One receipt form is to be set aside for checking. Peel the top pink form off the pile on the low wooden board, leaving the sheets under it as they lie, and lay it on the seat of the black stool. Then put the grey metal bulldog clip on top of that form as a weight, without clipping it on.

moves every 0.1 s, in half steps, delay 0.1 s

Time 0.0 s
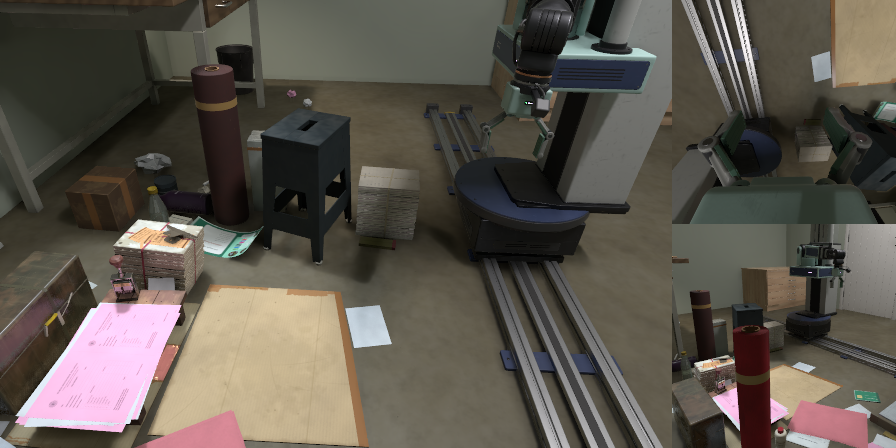C534 R591591455494600495401494509096e605532481

hold
B500501499
B500505497
B500511493
B500517490
B500522487
B500527483
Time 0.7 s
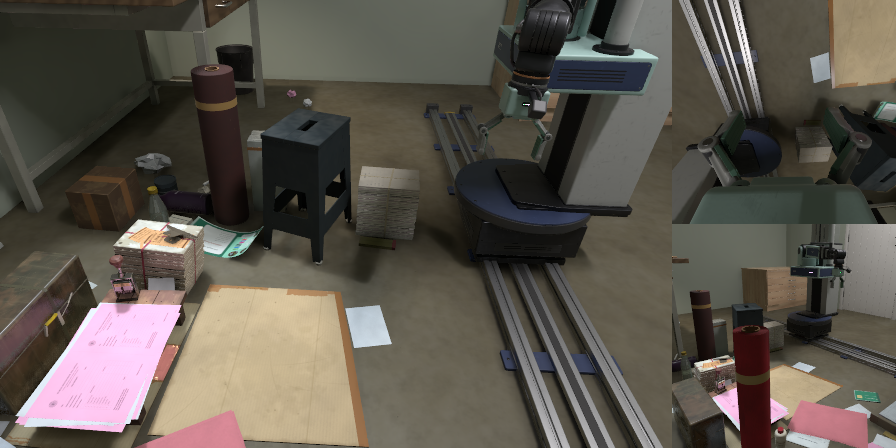C534 R588591452494600495401494512096e602532476

B499533480
B498538477
B498542474
B497547471
B495552469
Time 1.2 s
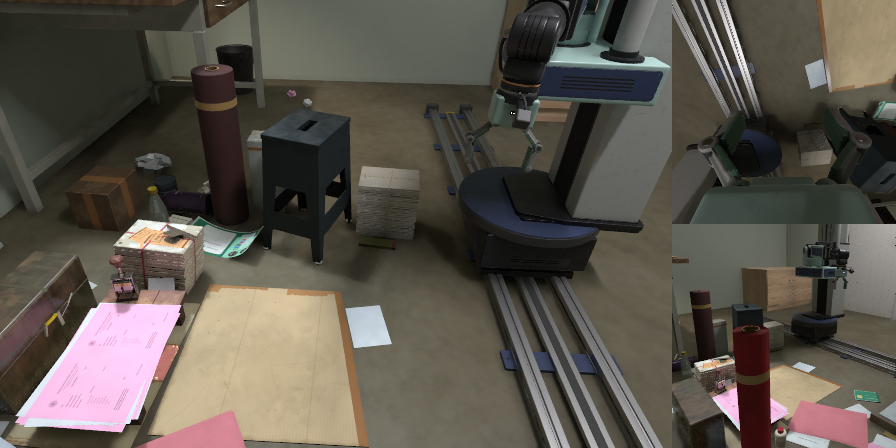C534 R578591439494600495402495520096e593532461

B494556467
B492559465
B490562463
B488566461
B485568460
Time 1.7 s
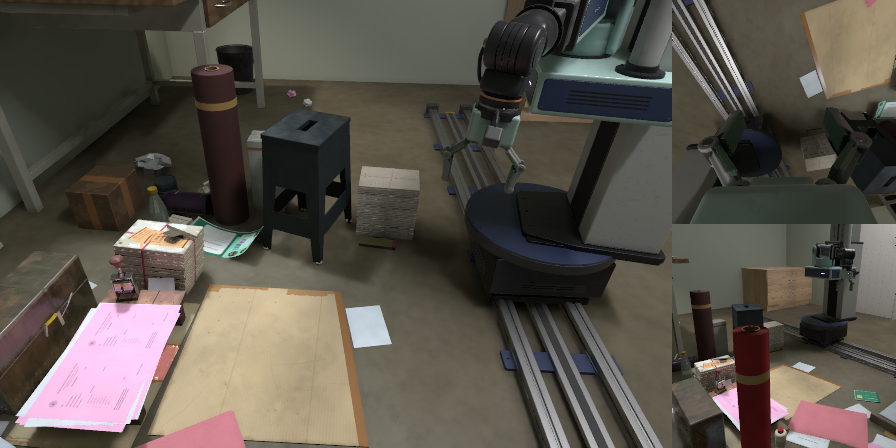C534 R563591419493600496405495532096e581532438

B482570459
B480571457
B478571456
B475571457
B473571457
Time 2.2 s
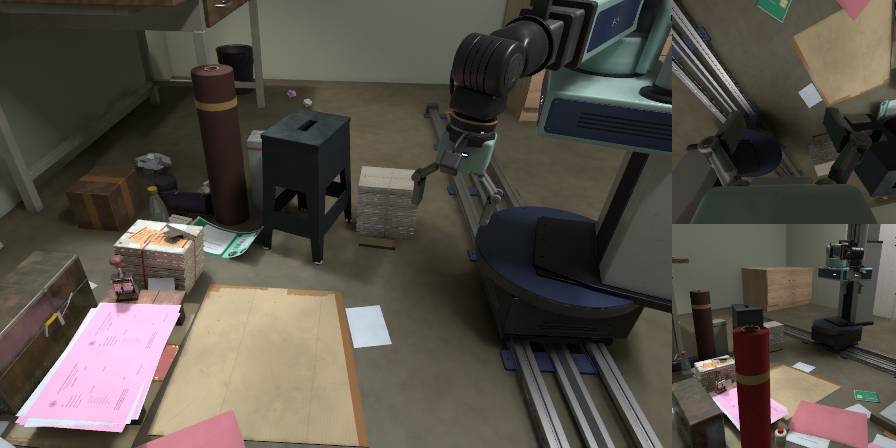C534 R546591396493600497412495546096e568532412

B471570457
B469567457
B467565458
B466562459
B465559460
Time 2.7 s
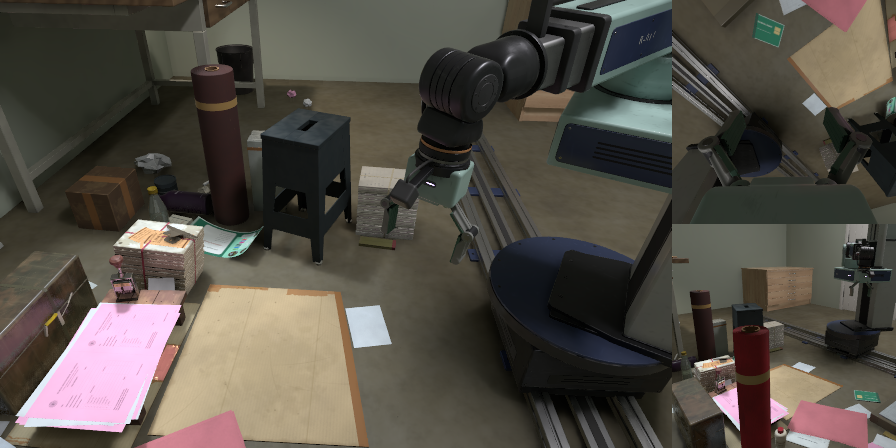C534 R532591375492600499420495560096e556532387

B465556461
B466552463
B466548465
B467543468
B469539470
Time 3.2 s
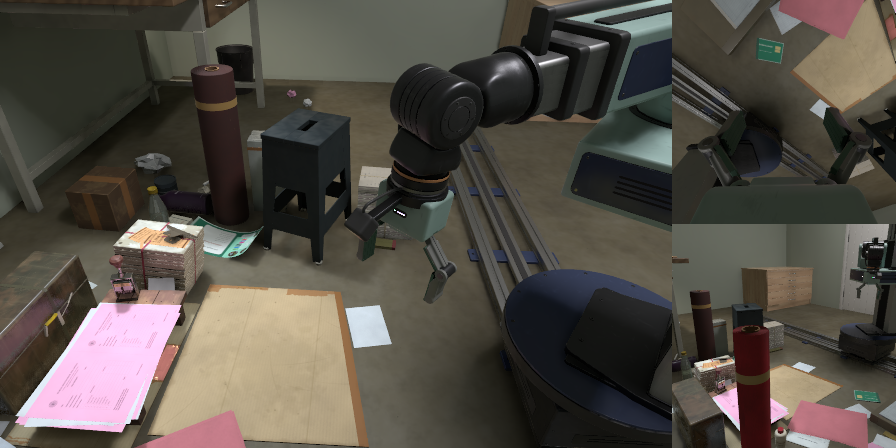C534 R523591359492600500429495570096e549532368

B471535472
B473531475
B476527478
B479522481
B483518485
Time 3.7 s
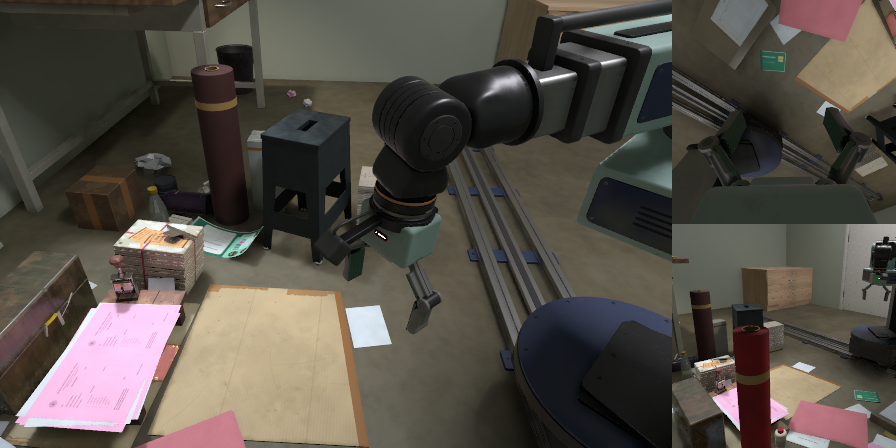C534 R518591349492600501436495577096e545532357

B486514488
B490510491
B494507494
hold
hold
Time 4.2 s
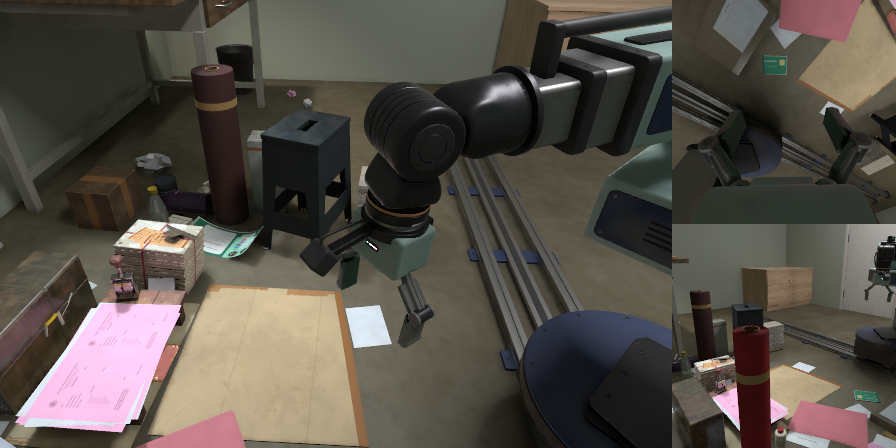C534 R516591346492600501439494579096e544532353

hold
hold
hold
R500504500
R500514500e500514500
R500530500e500530500
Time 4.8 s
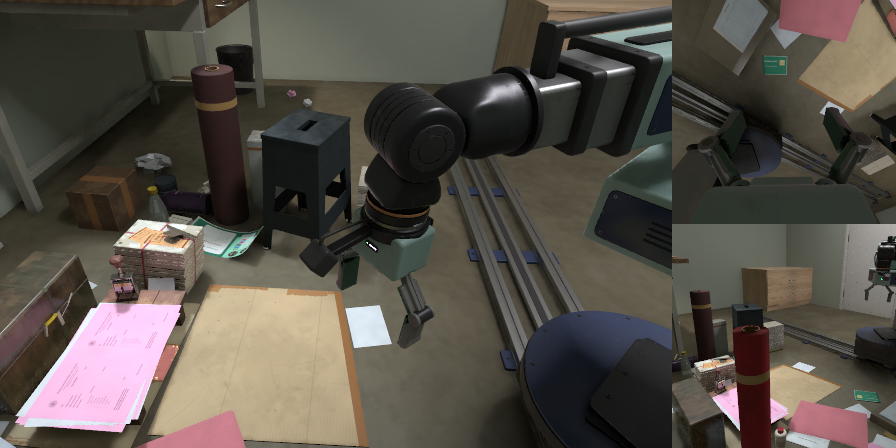C534 R516591346492600501439494579096e544533353

R500548500e497548500
R500562500e500560500
R500564500e500562500
R500560500e500560500
R500558500e500558500
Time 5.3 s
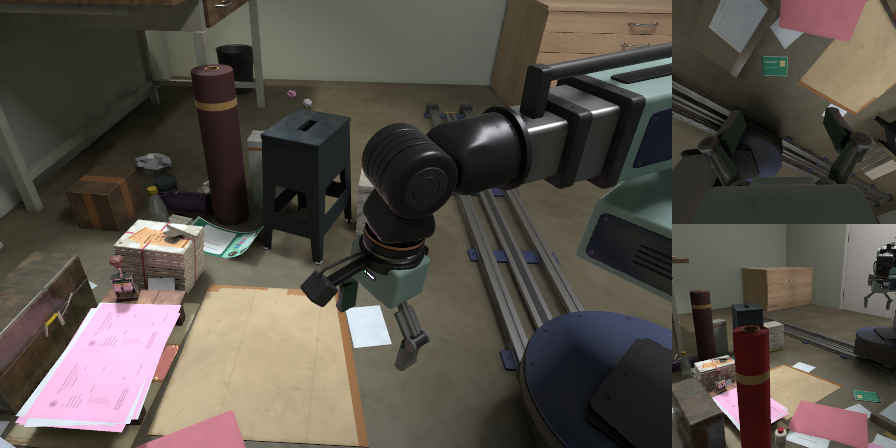C534 R516603346492600501439494579096e544544353

R500558500e500558500
R500556500e500556500
R500554500e500554500
R500552500e500552500
R500552500e500552500
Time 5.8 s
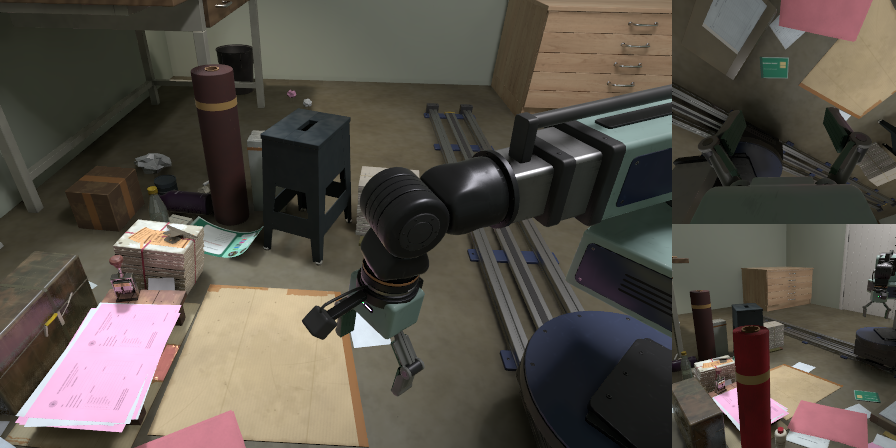C534 R516614346492600501439494579096e544555353

R500544500e500546500
R500532500e500534500
hold
hold
hold
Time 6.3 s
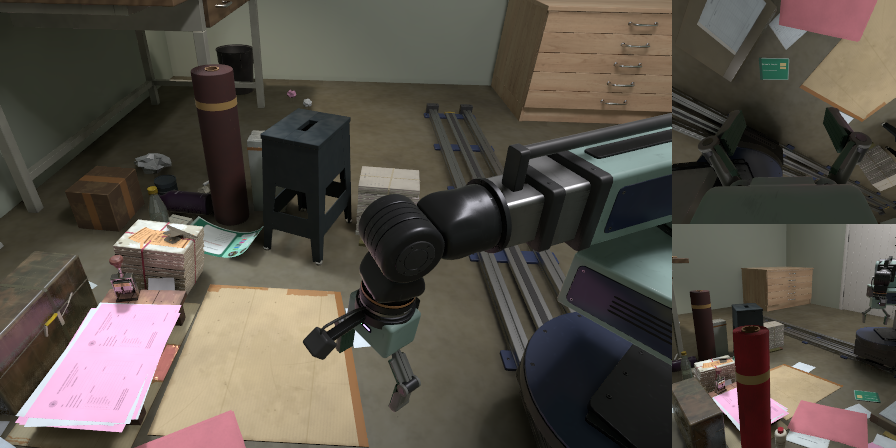C534 R516620346492600501439494579096e544562353

hold
R483512511499504501500
R463522526496508504493
R435538543493514507500
R416548557492518511489
R403558567490522513500
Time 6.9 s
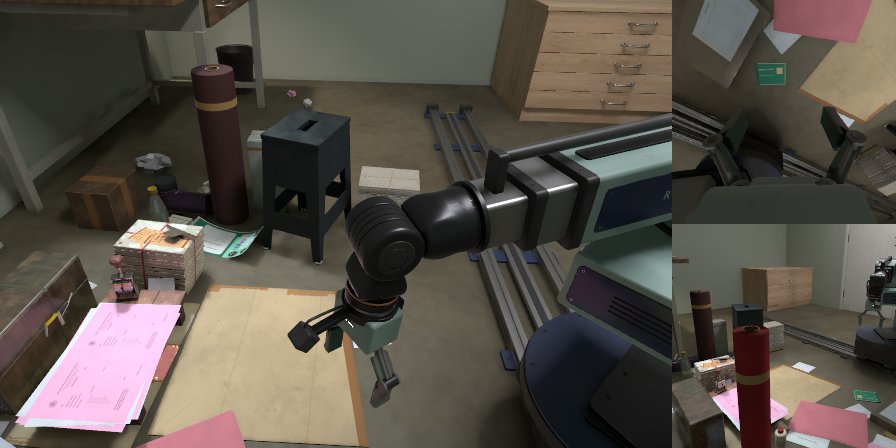C534 R508625351489599498444495583085e538566359

R397562573490524516496
R394564573490524516500
R394564573490522516495
R393564574492520517500
R393562574490520518496
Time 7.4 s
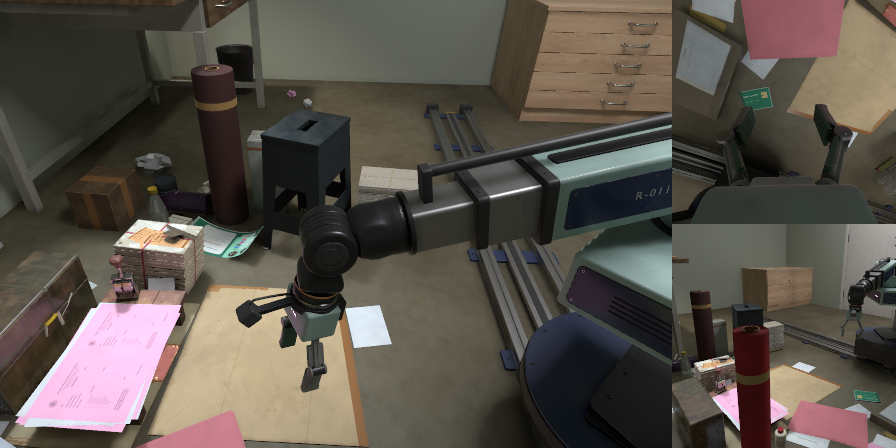C534 R486638366478597494458497591076e523578372

R394562576492520520500
R394562576493520518496
R394562576493520518500
R393562574494520520495
R393564574494520520500
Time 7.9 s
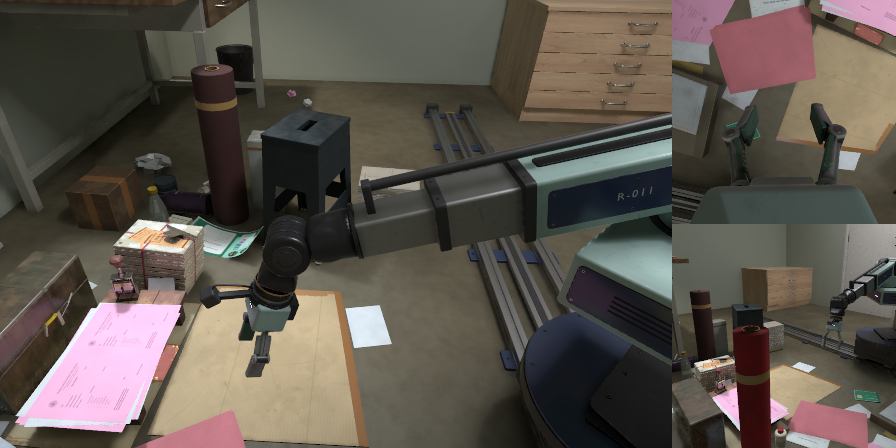C534 R464651381465593492472498596062e508591386

R393562574494518520496
R394562576494518520500
R394562576496518521496
R394562576496518521500
R393564574497516523495
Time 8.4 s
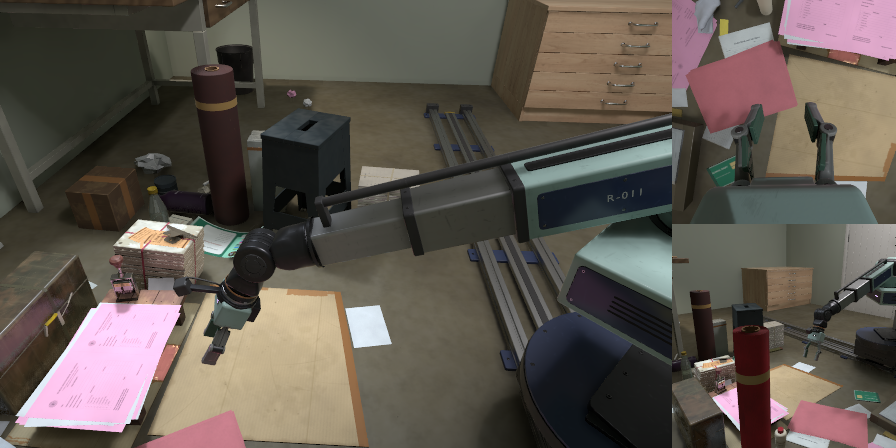C534 R443663396452587494484498599054e494606398

R393562574497516523500
R393564574497516523496
R394564576497518523500
R396566574497516523495
R397570573497516523500
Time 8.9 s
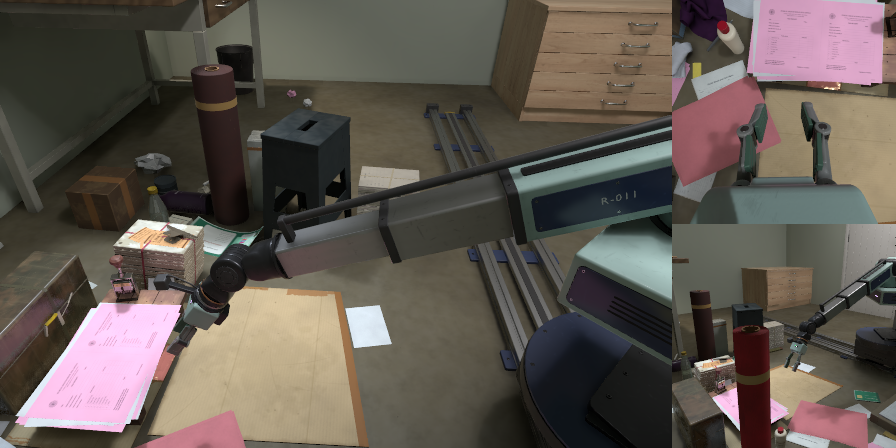C534 R421676411438579498496499600039e479622409

R400574573500516523500
R406580567499514518500
R413588563499510513500
R423586556
R437580544501502504500
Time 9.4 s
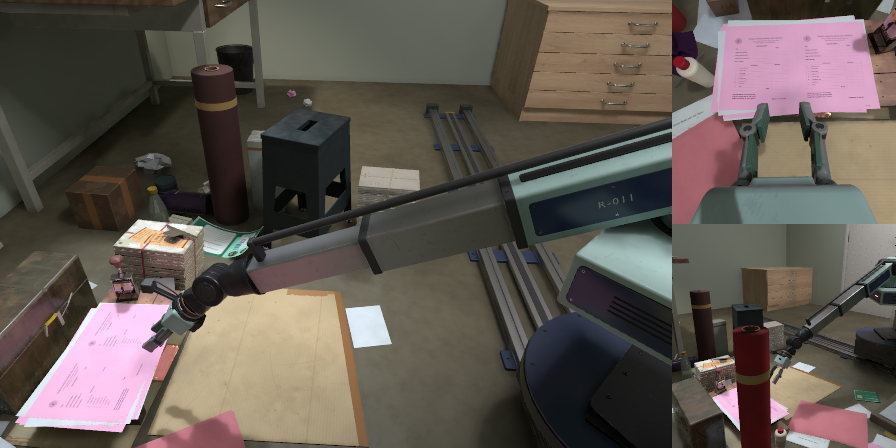C534 R401693424430571503504501600039e464642419

R456564530
R472544520
R486524511
R494512506
hold
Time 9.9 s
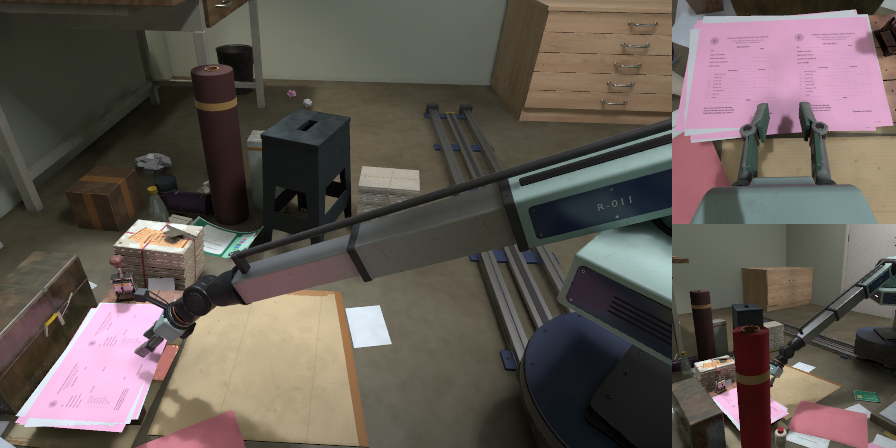C534 R395702428429570503505500600039e458650422

hold
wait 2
R500504500
R500510500
R499514501500502500500
R499516501
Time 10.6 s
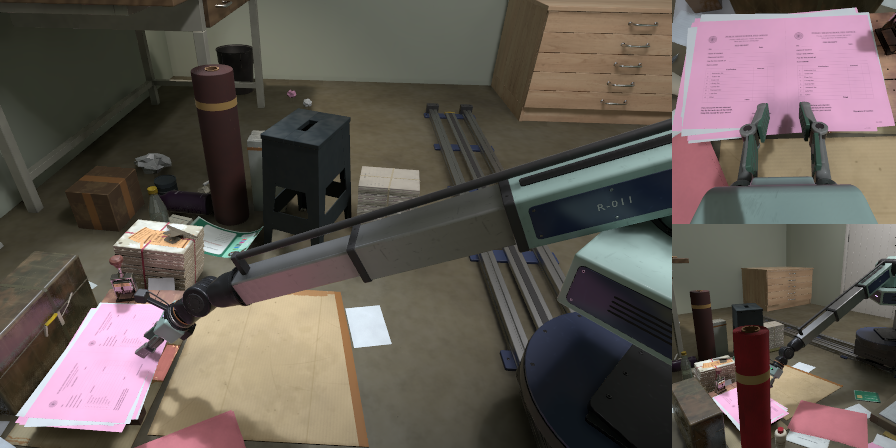C534 R395703429429570504505500600039e457652422

R499514501
R499514501
R499514501
R499516501
R499516501
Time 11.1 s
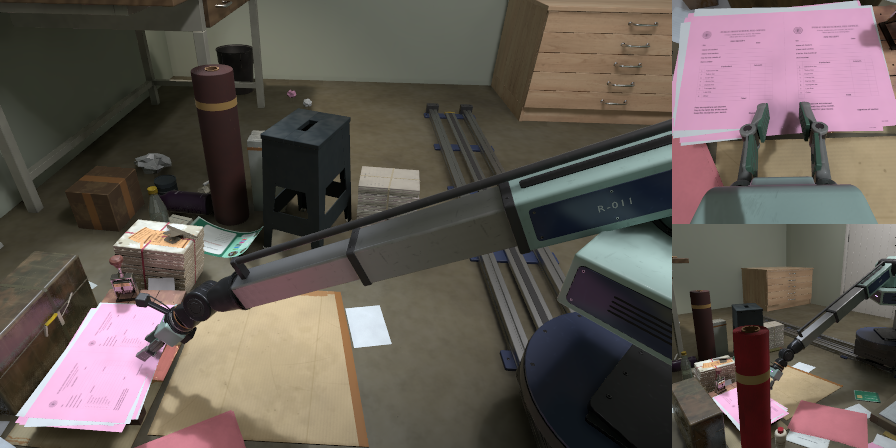C534 R395706429429570504506500600039e457655422

R499516501
R500514500
R500514500
R500516500
R500516500
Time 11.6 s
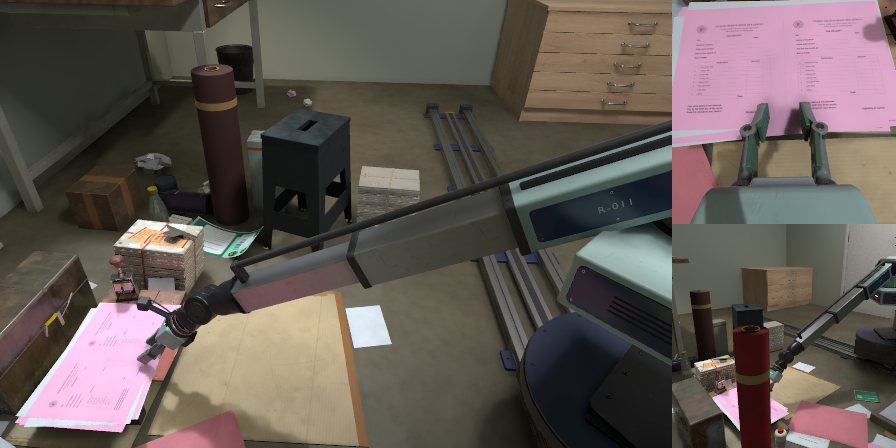C534 R395709429429570504506500600039e457657422

R500516500
R500516500
R500500500500500500497
R500500500499500499508
hold
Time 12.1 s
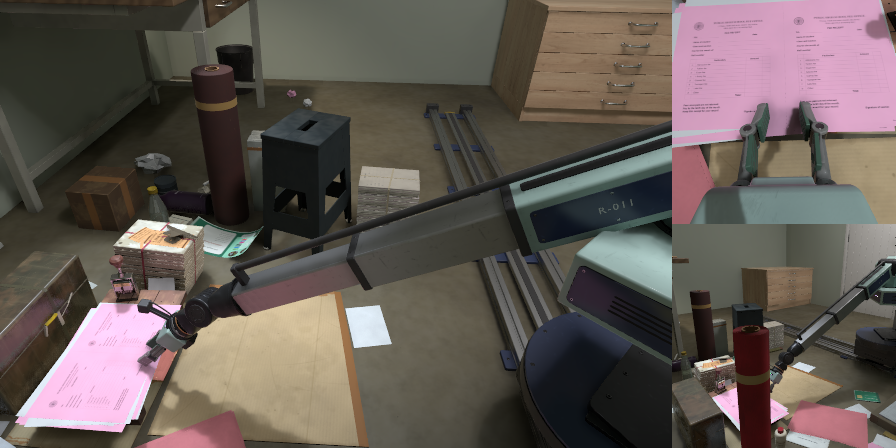C534 R395710429429570504506500600038e457658423

R500500500500500500490
hold
R500500500500500500504
R500502500500500500510
hold
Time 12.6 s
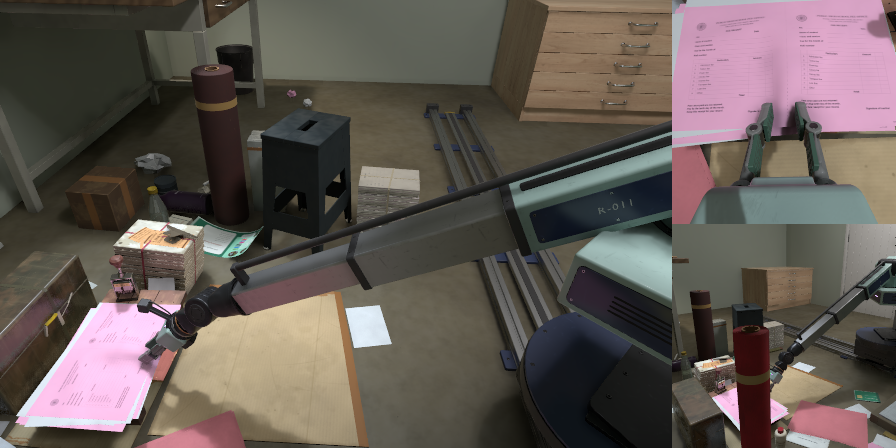C534 R395710429429570504505500600040e457658423

R501502501
R501504501500500500492
hold
hold
hold
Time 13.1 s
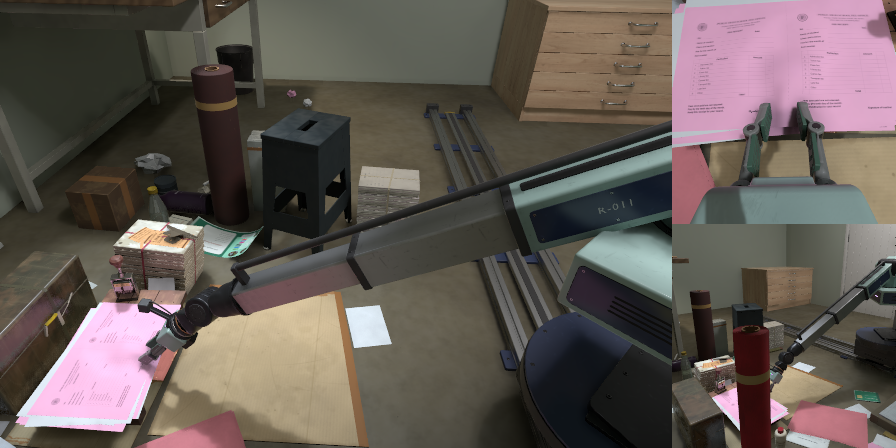C534 R395710429429570504506500600033e457658423

R500504500500500497490
hold
R500504500500500500490
R500502500500500500490
R500500500500500500493
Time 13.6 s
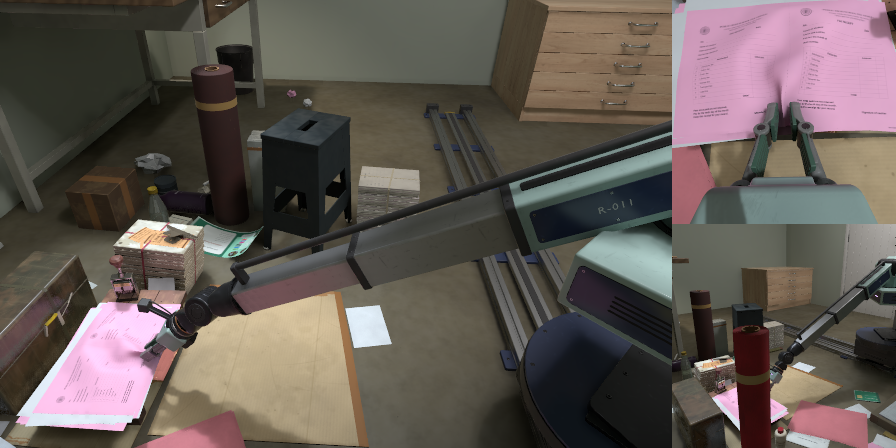C534 R395710429429570504506500600014e457658423

R500500500500500500493
R500498500
R500498500500500500495
R500496500
R500492500
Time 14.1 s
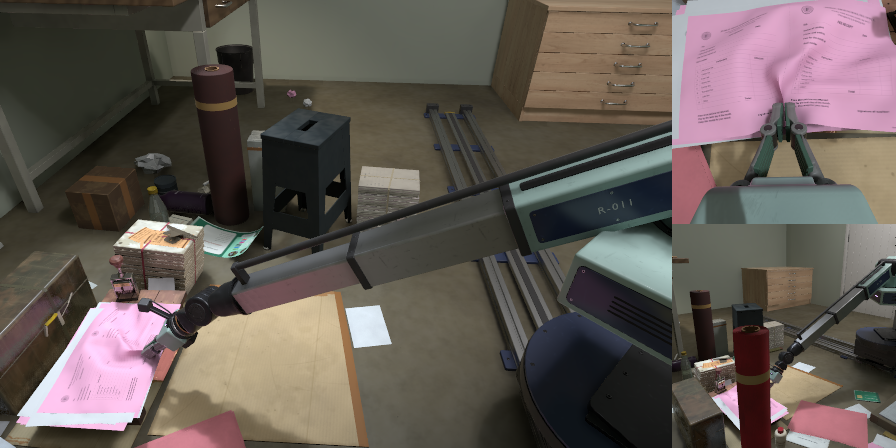C534 R395710429429570504505500600001e457658423

R500486500
R500472500
R500456500
R500438500
R500426500
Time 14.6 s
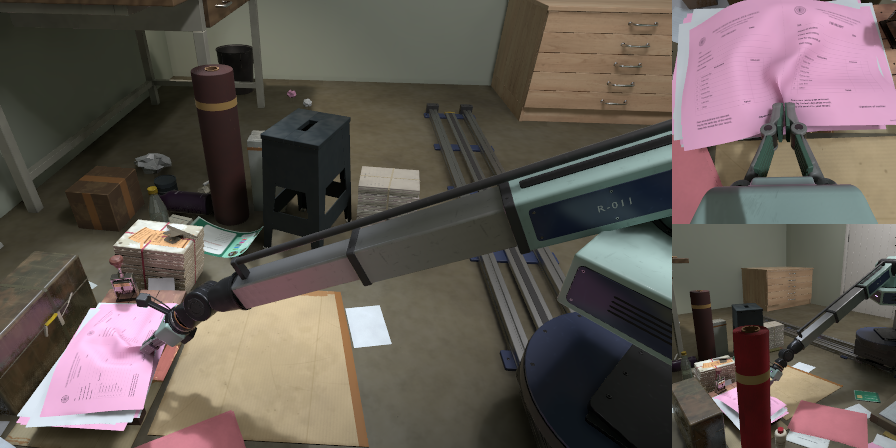C534 R395704429429570504506500600001e457652423

R500420500
R500420500
R499436501
R500462500
hold
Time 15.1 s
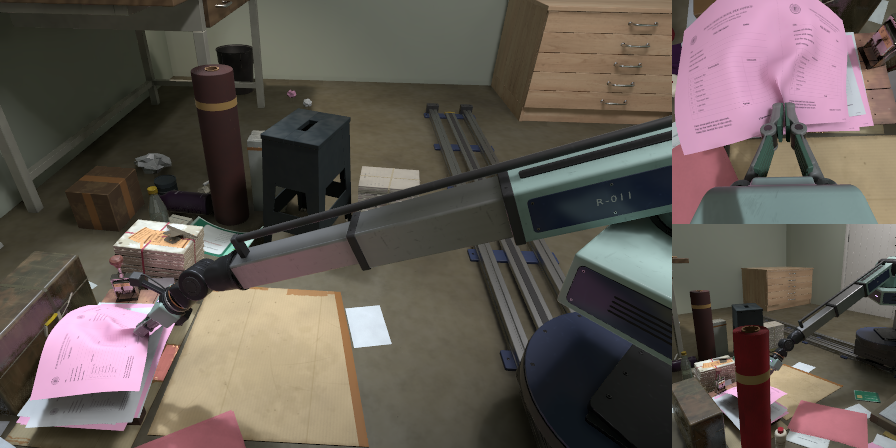C534 R395690429429570504505500600001e458639423

hold
hold
hold
hold
hold
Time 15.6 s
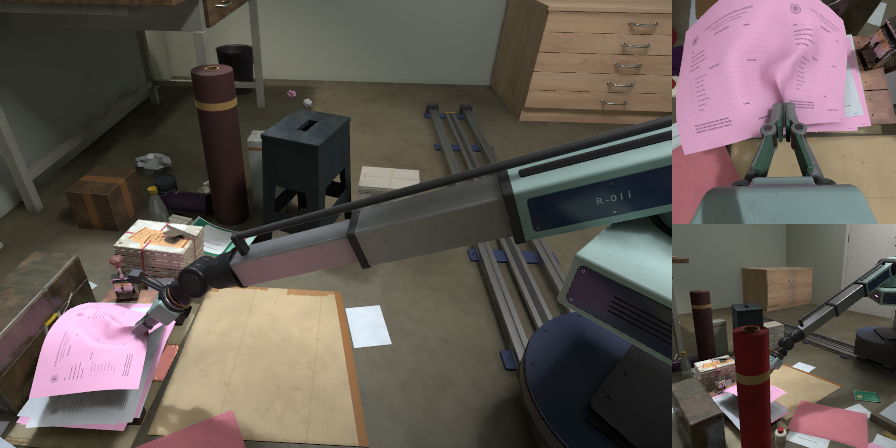C534 R395689429429570504505500600001e458639423

hold
R500496500
R509476503500502500500
R520448506500504500500
R534412508500506500500
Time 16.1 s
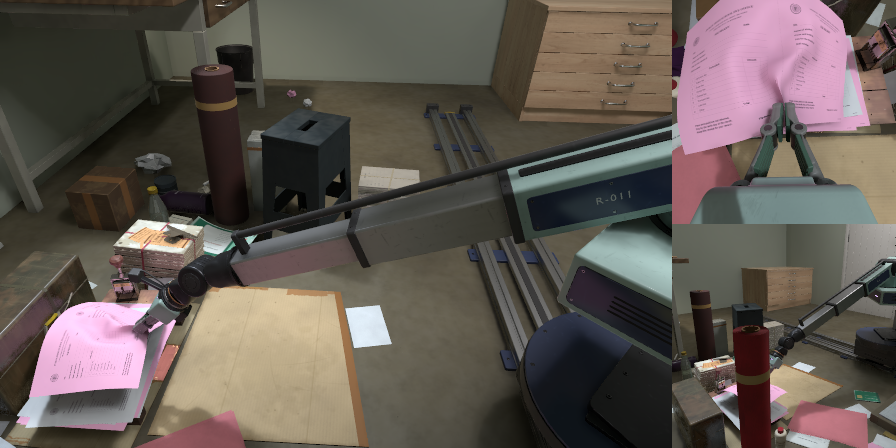C534 R396686429429570504506500600001e459636423

R544388510500506500500
R551374514501508499500
R552368518501508499500
R555368526500508500500
R557370534500508500500
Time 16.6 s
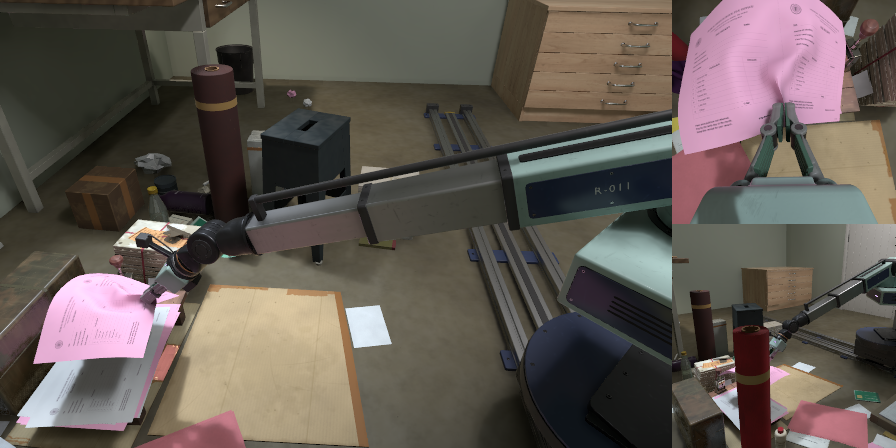C534 R406661433430571508511500599001e469613423

R558374543500508500500
R560380553500508500500
R561386566500508500500
R561390575500508500500
R561398583500508500500
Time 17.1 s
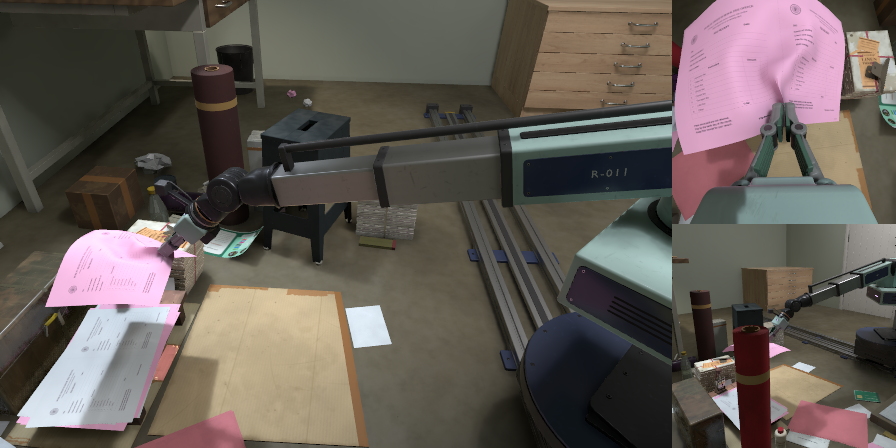C534 R418637444430571512517500599001e481591431

R563404590500508500500
R563412599500508500500
R562416603500508500500
R560420607500508500500
R560420607500508500500
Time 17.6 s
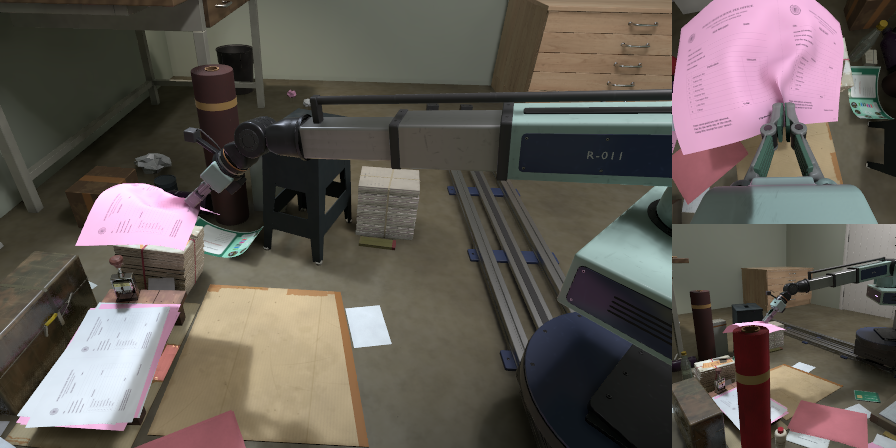C534 R430618464431571515522500598001e493575446

R562420608501508499500
R563420607501508499500
R563422607501508499500
R560422607500508500500
R560422607500508500500
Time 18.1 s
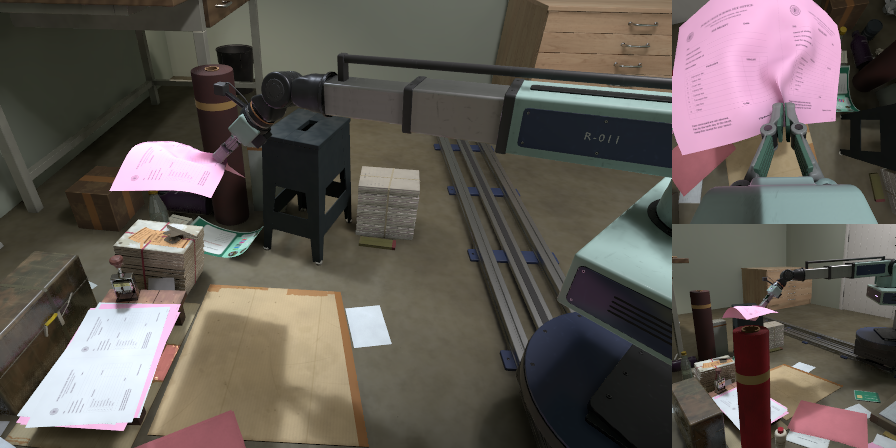C534 R443602486432571519527500596001e503561463

R562422608500508500500
R563424610500508500500
R566426610500510500500
R567432611500510500500
R569438613500510500500
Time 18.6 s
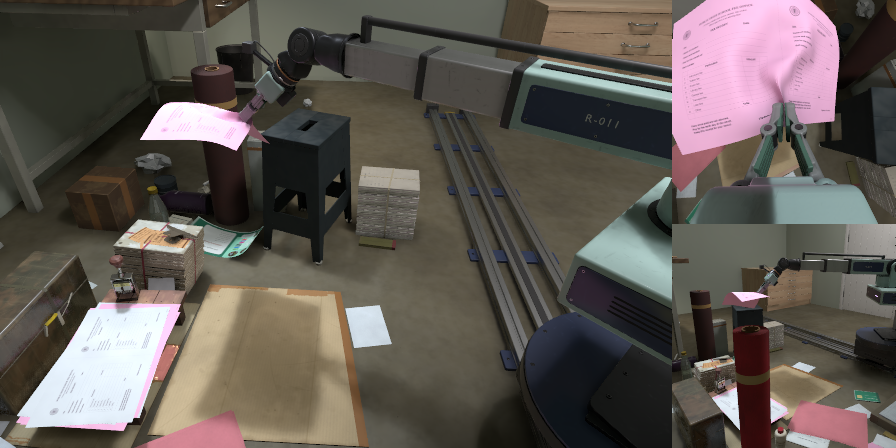C534 R456587508434571523533500595001e514547480

R572444615500508500500
R574448615500508500500
R579456617501508499500
R580462618501508499500
R583470618501508499500
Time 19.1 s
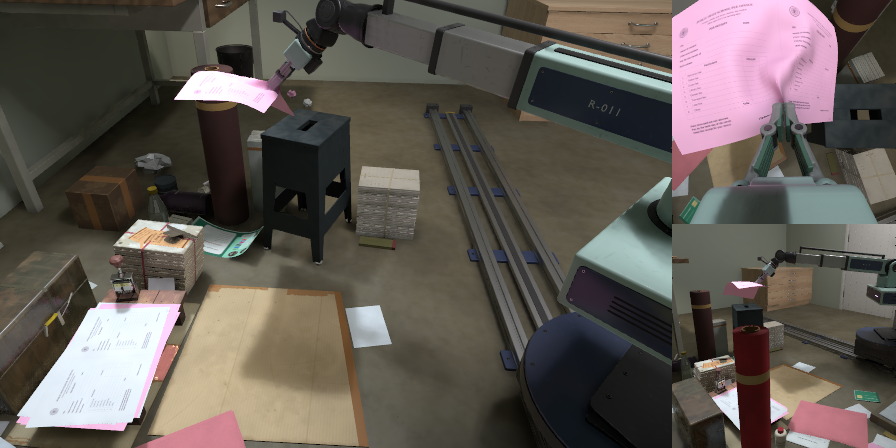C534 R471577531435571526538500593001e525538499

R583478618500508500500
R586484618500508500500
R586490618500508500500
R589492618500508500500
R587498617500508500500
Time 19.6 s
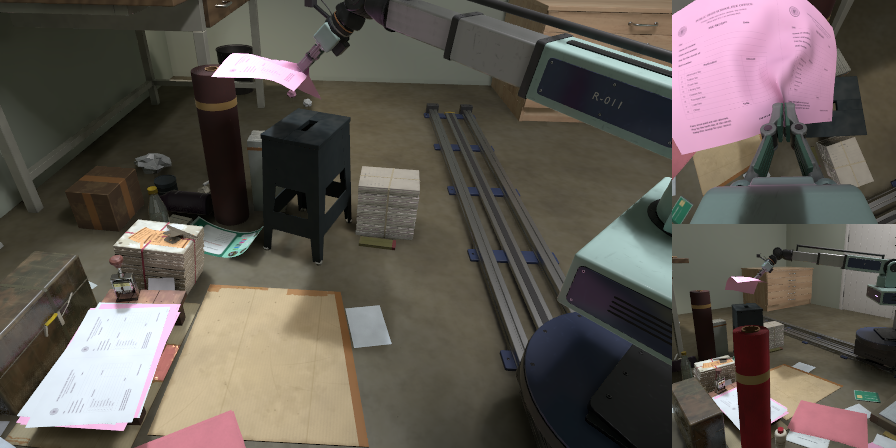C534 R488573556437572529542500591001e539535519

R584512611501510499500
R577532604501510499500
R561556583
R544576561
R526594534
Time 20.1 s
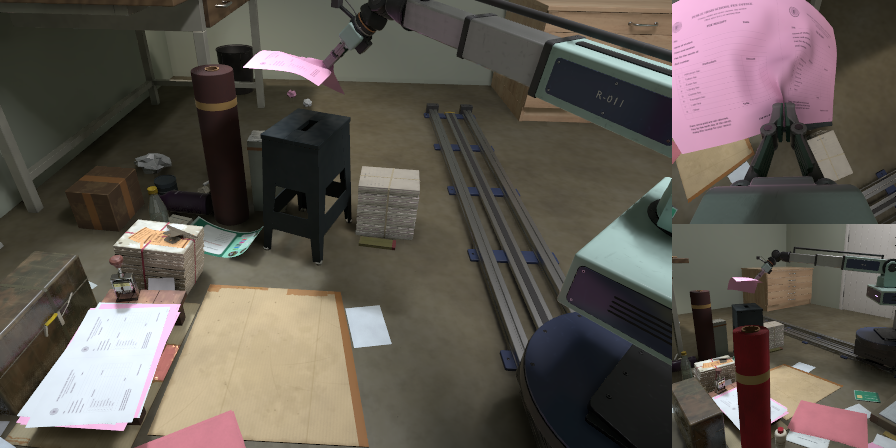C534 R502580575438572533547500588001e550542535

R514600517
R506606506
R503606503
R501602501
R500596500
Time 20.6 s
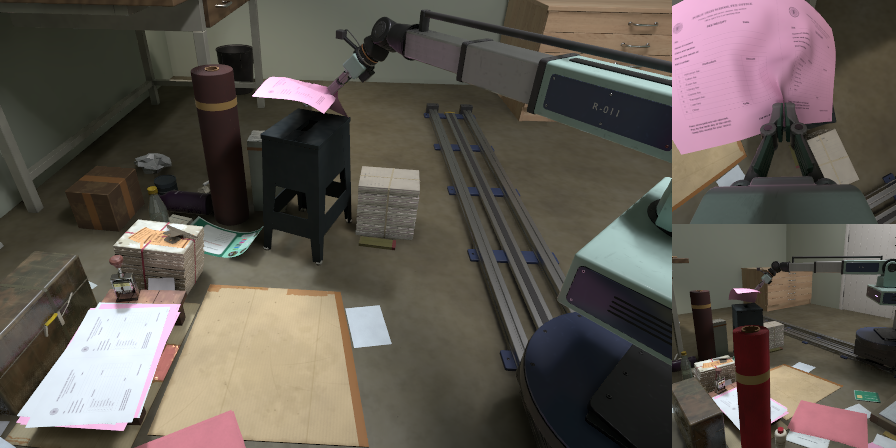C534 R504601578439572533547500588001e552560537

R501584499
R500572500
R501562499
R500552500
R500536500
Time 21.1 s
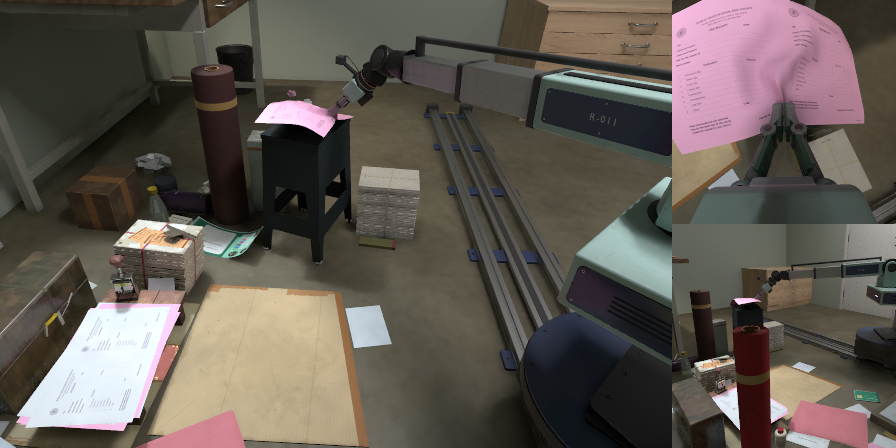C534 R504616577439572533547499588001e552573537

hold
hold
hold
hold
hold
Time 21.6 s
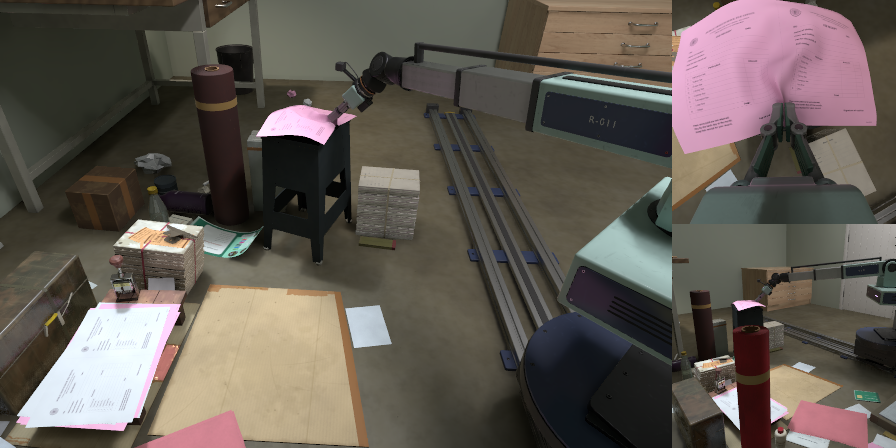C534 R504619577439572533547499588001e552575537

hold
hold
hold
hold
hold
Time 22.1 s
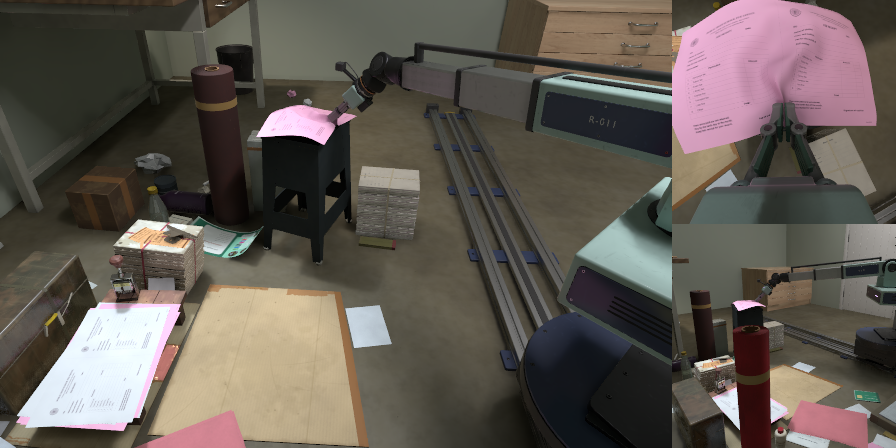C534 R504619577439572533547499588001e552575537

R500500500500500500540
R500500500500500500540
R500500500500500500540
R500500500500500500540
hold
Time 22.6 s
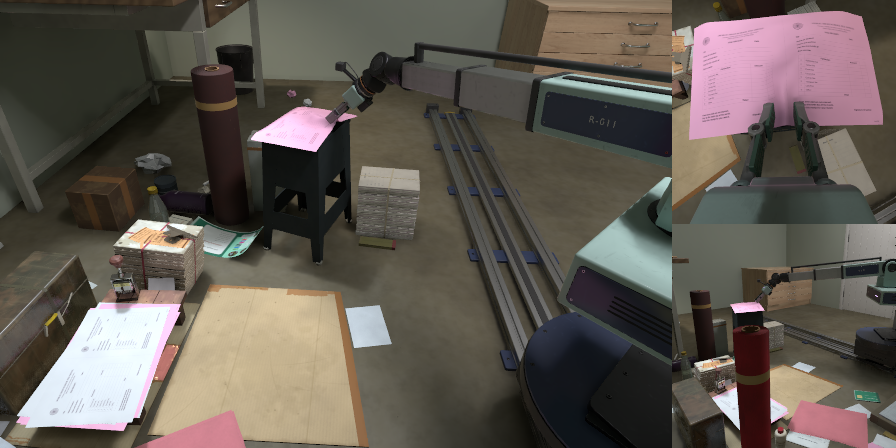C534 R504619577439572533547499588045e552575537

hold
R500496500
R500474500
R500444500500500500505
R500410500
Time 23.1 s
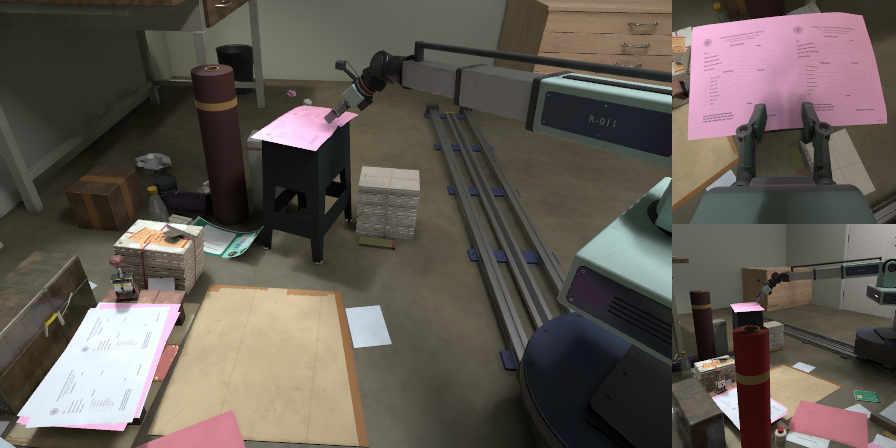C534 R504615578439572533547499588051e552572537

R500390497
R500388500
R500402500
R500434500
R500466500
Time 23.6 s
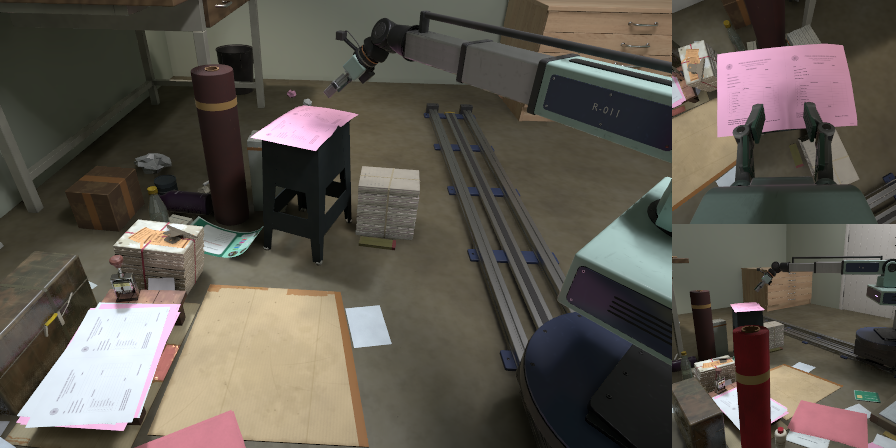C534 R504595577439572533547499588051e552554537

hold
hold
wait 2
B504496505
B511489515
B520480527
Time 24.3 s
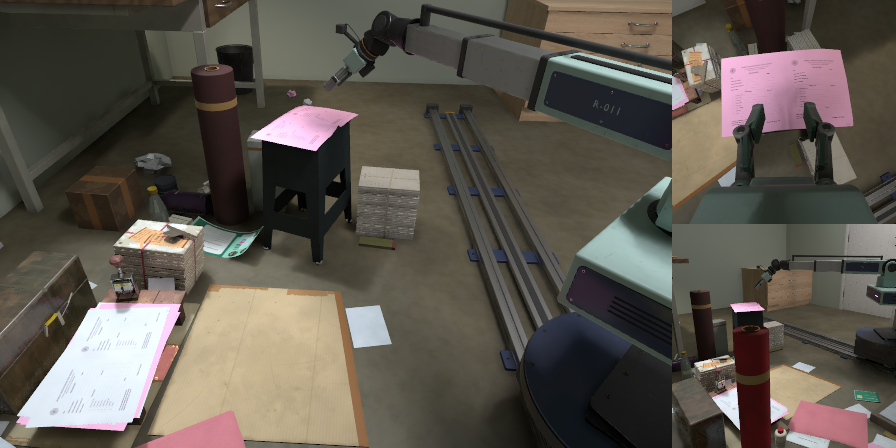C534 R502593577438572533546499589051e549553538

B528472537
B535465545
B539458552
B540452557
B541448560
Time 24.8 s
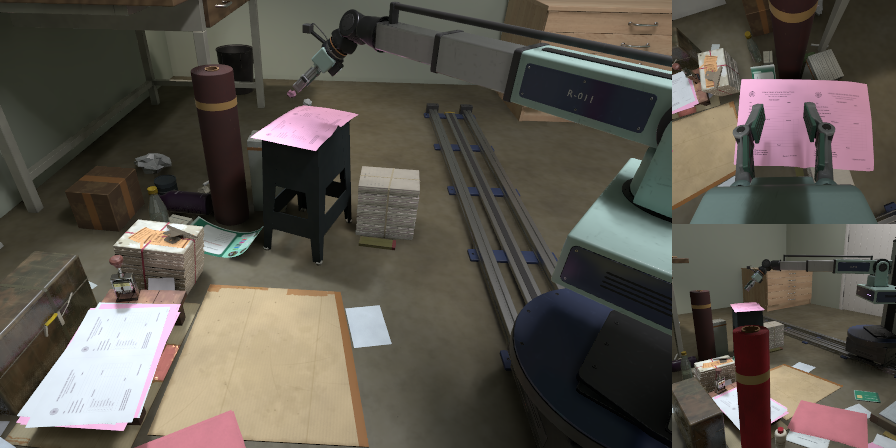C534 R474594576434572523532499595051e525553545

B540445562
R500500500 B536444561
B531446558
B526450553
B521456546
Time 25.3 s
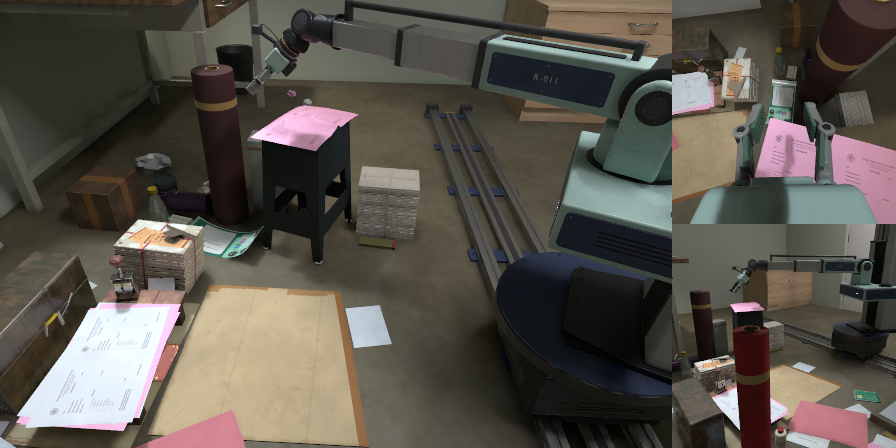C534 R442594567431572508510499599051e500553548

B516464537
B511473528
B506483518
hold
hold
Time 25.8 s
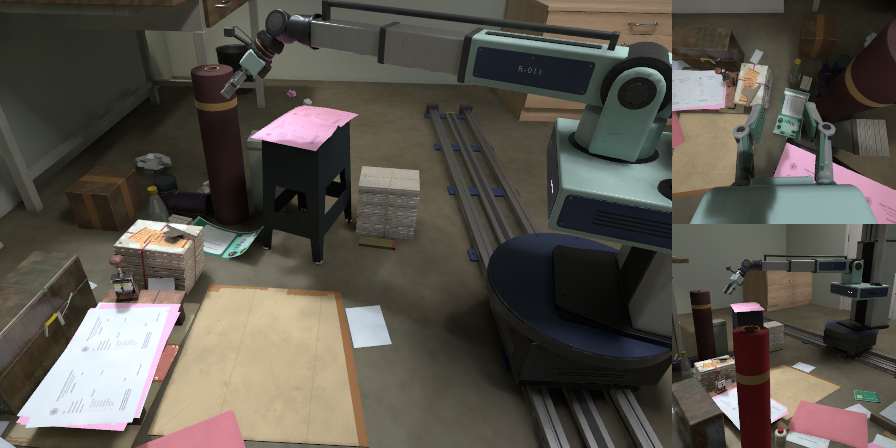C534 R430594560430572500499499600051e491553547

R496502496500498500503 B500500500
R480508480503490500500
R459516459507480499506
R434528433510468499500
R419542417511460497503
